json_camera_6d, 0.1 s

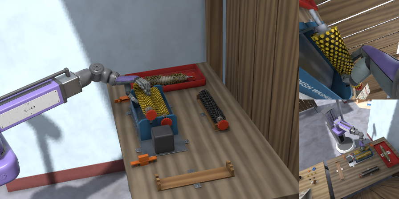R -30 -12 1826, 54 84 -4, 83 -54 -10, 47, tips 14 16 122, 21 79 123, 4 79 123, -13 73 119, -27 75 107. Base. Camera 1042, -8 -86 -50
{"arm": {"position": [-0.030, -0.012, 1.826], "rotation": [0.105, -0.021, 0.994, 0.834, -0.542, -0.100], "gripper": 0.047, "thumb": [0.014, 0.016, 0.122], "index": [0.021, 0.079, 0.123], "middle": [0.004, 0.079, 0.123], "ring": [-0.013, 0.073, 0.119], "little": [-0.027, 0.075, 0.107]}, "base": [0.000, 0.000, 0.000]}

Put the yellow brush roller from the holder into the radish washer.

{"arm": {"position": [-0.030, -0.007, 1.832], "rotation": [0.111, -0.035, 0.993, 0.833, -0.541, -0.112], "gripper": 0.032, "thumb": [0.015, 0.044, 0.115], "index": [0.021, 0.064, 0.122], "middle": [0.004, 0.070, 0.121], "ring": [-0.012, 0.070, 0.119], "little": [-0.027, 0.075, 0.107]}, "base": [0.000, 0.000, 0.000]}
